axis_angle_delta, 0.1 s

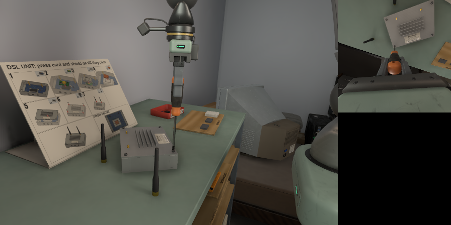R 445 125 218, 0 0 -100, 44 -90 0, 31. Base. Camera 228 651 322, 39 -88 -28, -91 -42 4

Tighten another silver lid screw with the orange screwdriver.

position: 0.0 0.1 -0.3; rotation: 0.00 0.00 -1.00 29.0; gripper: 2.2
